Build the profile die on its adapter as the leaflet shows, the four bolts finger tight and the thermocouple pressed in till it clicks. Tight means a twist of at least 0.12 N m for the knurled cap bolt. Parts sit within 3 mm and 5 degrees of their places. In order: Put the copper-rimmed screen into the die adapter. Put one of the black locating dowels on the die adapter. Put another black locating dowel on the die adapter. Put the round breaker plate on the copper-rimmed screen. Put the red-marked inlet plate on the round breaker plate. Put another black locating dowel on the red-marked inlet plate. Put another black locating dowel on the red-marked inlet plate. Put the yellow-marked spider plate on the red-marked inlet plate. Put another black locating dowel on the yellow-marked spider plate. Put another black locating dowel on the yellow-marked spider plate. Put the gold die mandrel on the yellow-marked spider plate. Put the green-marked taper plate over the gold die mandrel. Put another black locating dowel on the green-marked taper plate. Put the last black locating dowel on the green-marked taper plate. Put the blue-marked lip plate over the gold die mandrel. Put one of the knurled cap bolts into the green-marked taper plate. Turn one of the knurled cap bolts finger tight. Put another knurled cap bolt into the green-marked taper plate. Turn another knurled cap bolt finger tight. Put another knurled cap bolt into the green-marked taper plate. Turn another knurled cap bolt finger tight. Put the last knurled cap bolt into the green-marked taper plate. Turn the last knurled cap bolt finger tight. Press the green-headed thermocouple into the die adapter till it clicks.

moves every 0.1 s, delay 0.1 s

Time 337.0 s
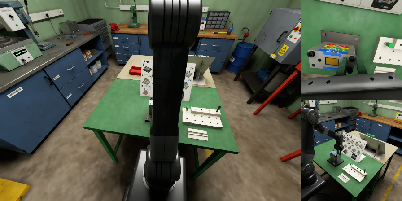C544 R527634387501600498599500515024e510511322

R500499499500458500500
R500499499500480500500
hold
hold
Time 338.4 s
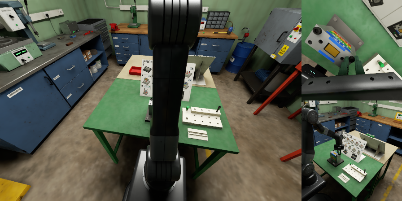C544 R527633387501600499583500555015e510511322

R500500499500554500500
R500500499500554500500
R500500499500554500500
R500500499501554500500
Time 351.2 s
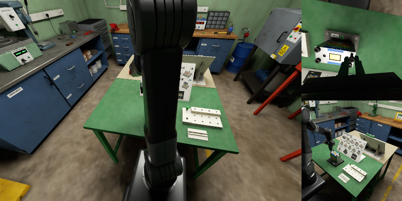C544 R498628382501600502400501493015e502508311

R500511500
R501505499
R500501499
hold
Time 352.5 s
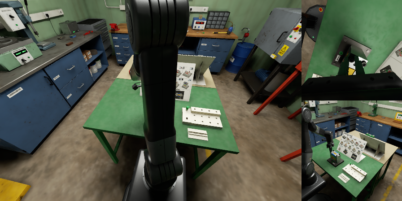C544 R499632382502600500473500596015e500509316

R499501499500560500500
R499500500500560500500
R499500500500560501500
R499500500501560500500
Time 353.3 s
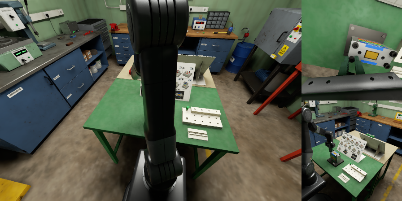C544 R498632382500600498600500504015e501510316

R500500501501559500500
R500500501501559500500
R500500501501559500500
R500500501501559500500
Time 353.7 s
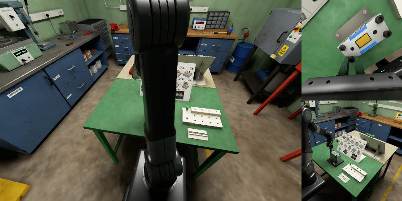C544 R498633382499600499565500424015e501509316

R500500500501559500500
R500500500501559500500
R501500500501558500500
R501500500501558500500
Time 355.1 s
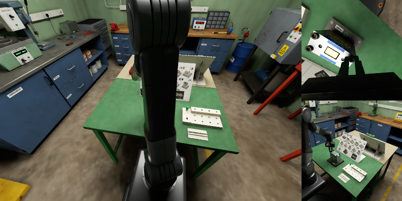C544 R498633382499600502413500451015e501509315

R501500500500496500500
R501500500500475500500
R500500499500453500500
R500499499500444500500
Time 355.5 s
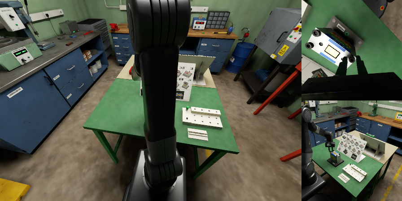C544 R498633382499600502422500437024e501509315

R500499499500442500500
R500499499500442500500
R500500499500442500500
R501500499500442500500
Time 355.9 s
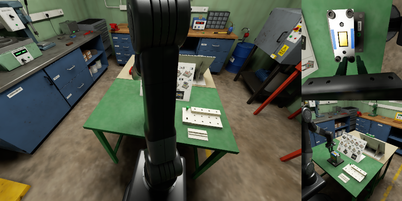C544 R498633382498600501498501400024e501509315

R501499499500442500500
R501499499500441500500
R500499499500441500500
R500500500499442500500
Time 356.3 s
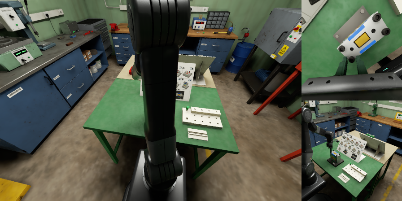C544 R498633382498600499576501435024e501509316

R501500500499442500500
R501499499500442500500
R501499499500442500500
R500499499500442500500
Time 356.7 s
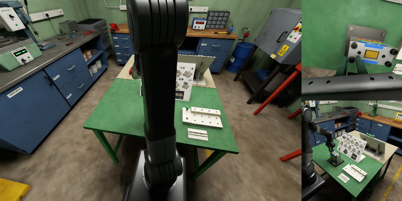C544 R498633382500600498598501518024e501510316

R500500500500442500500
R501499500500441500500
R501499499500441500500
R500499499500442500500
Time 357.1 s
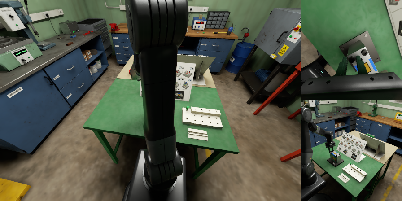C544 R498633382501600498548501588024e501510316

R500500499500442500500
R501500500500442500500
R501500500500442500500
R500499499500442500500
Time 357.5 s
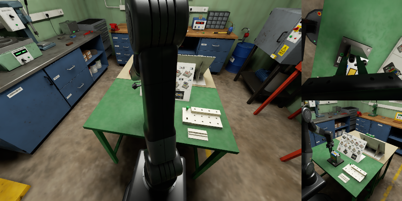C544 R498633382502600500462501592024e501509316

R500499499500442500500
R500499500500442500500
R500500500500446500500
R501500499500466500500
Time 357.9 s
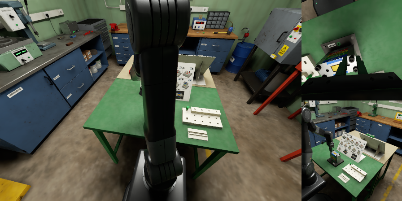C544 R498632382501600502404501529024e501509315

R501500499500488500500
hold
R500499500
R500499500500500500488
hold
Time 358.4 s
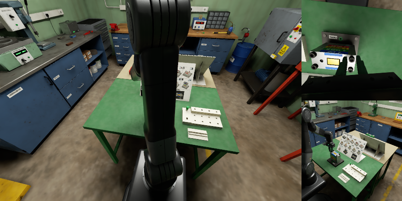C544 R498632382501600502400501499024e501509315

hold
hold
R500500499500504500500
R501500499500525500500
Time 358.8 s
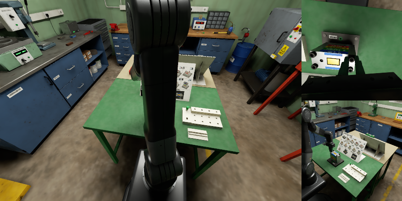C544 R498632382501600502400501500016e501509315

R501500499500547500500
R501500499500556500500
R500500499500558500500
R500500499500559500500
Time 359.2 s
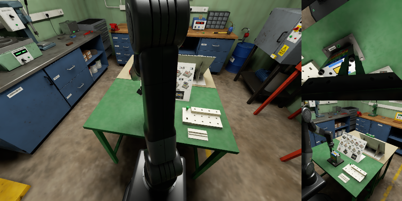C544 R499632382502600501423501563016e501509315

R500500499501558500500
R500500499501558500500
R500500499500559500500
R500500499500559500500
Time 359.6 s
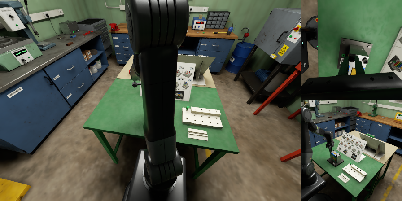C544 R499632382502600499501501600016e501509316

R500500499501558500500
R500500499501558500500
R500500499500558500500
R500500500500558500500
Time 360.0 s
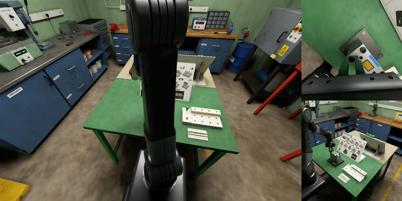C544 R499633382501600498571500571016e501509316

R500500500501558500500
R500500500501558500500
R500500500501559500500
R500500500500559500500
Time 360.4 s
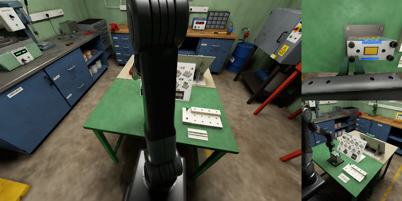C544 R498633382500600498600500490016e501510316

R500500500500558500500
R500500500501558500500
R500500500501558500500
R501500500501558500500
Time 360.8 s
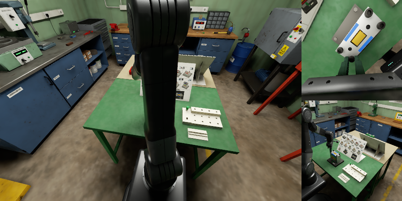C544 R498633382498600499545500411016e501509316

R501500500501558500500
R501500500500558500500
R501500500500559500500
R501500500501559500500
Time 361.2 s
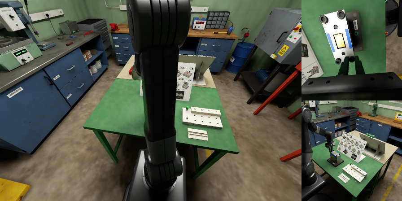C544 R498633382498600501470500405016e501509315

R501500499501554500500
R501500499500533500500
R501500499500512500500
hold
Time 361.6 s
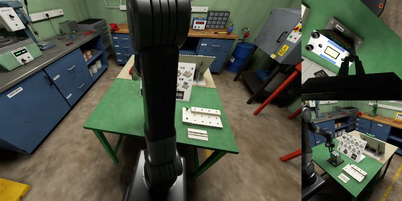C544 R498633382499600502413500450016e501509315

hold
R501500499500500500514
R501500499500500500508
hold
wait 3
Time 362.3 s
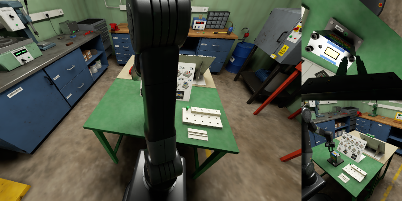C544 R498633382499600502413500451024e501509315

R500499500500496500500
R500499500500475500500
R500500499500453500500
R500500499500444500500
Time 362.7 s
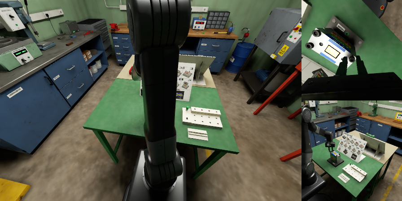C544 R498633382499600502422500437024e501509315

R500499499500442500500
R500499499500441500500
R500500499500441500500
R501500499500442499500
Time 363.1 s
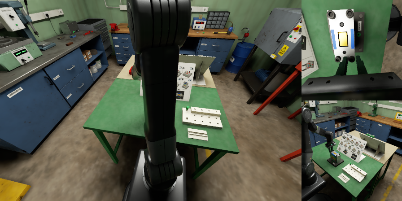C544 R498633382498600501498501400024e501509315

R501500499500442499500
R500500499499442500500
R500499499499442500500
R501499499500442500500
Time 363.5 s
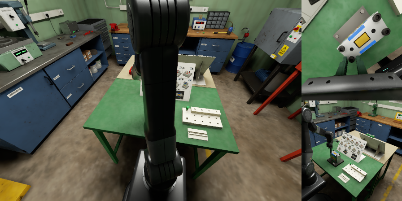C544 R498633382499600499568500427024e501509316

R501499499500441500500
R500500499500441500500
R500500500500442500500
R501499500499442500500
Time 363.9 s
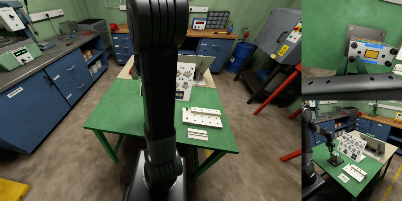C544 R498633382500600498598500519024e501510316

R501499499499442500500
R501500499500442500500
R500500500500442500500
R500499500500442500500
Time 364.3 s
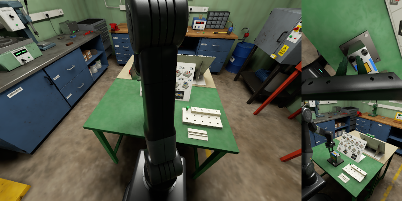C544 R498633382501600498557501582024e501510316

R501499500500442500500
R501500499500442500500
R500500499500441500500
R500500500500441500500
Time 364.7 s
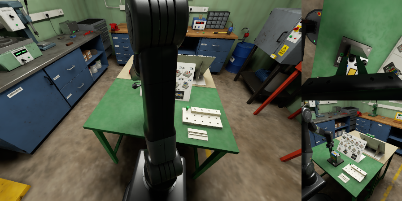C544 R499633382502600500462501593024e501509316

R500500500500442500500
R501500499500442500500
R501499499500446500500
R500499500500467500500
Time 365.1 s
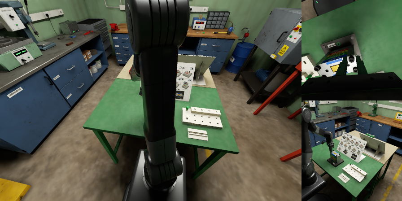C544 R498633382501600502408501539024e501509315

R500499500500488500500
hold
hold
R500500499500501500489
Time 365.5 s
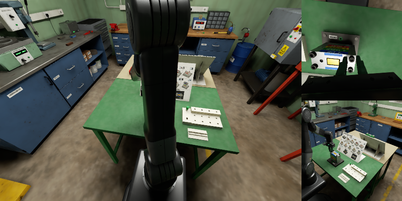C544 R498633382501600502400501499024e501509315

hold
hold
hold
R500500500500504500500
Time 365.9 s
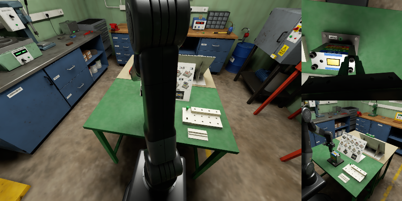C544 R498633382501600502400501499016e501509315

R501500500500524500500
R501500500500546500500
R501500499500557500500
R501500499501558500500
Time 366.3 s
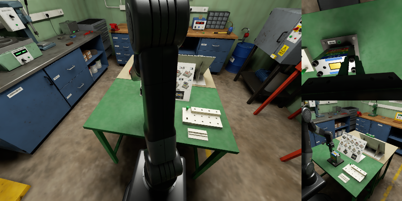C544 R499633382501600501406501535016e501509315

R501500499501558500500
R501500499500558500500
R500500499500559500500
R500500499500559500500
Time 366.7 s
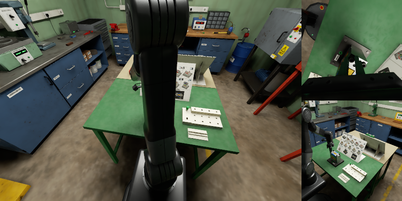C544 R499633382502600500468501595016e501509316

R500500499500558500500
R500500499500558500500
R500500499501558500500
R500500499501558500500
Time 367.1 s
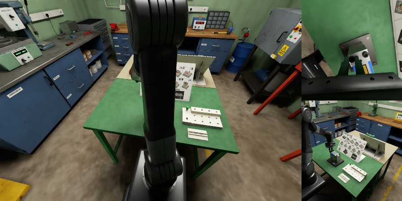C544 R498633382501600498553501585016e500510316

R500500499500558500500
R500500499500559500500
R500500499500559500500
R500500499500558500500
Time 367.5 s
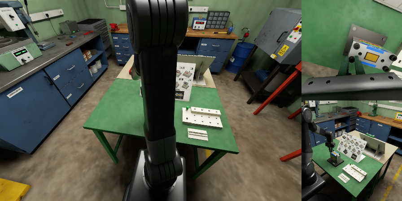C544 R498633382500600498599500512016e501510316

R500500499500558500500
R500500499501558500500
R500500500501558500500
R500500500500558500500
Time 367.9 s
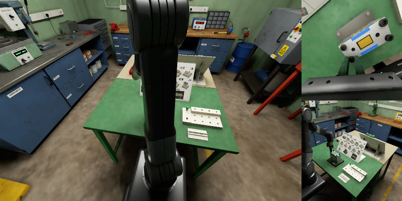C544 R498633382499600499572500431016e501509316

R500500500500559500500
R500500500501559500500
R500500500501558500500
R500500500501558500500
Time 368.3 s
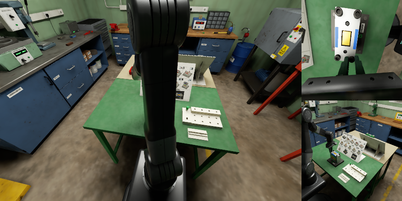C544 R498633382499600500491500400016e501509316

R500500500501558500500
R500500500501554500500
R500500500500534500500
R500499500500512500500
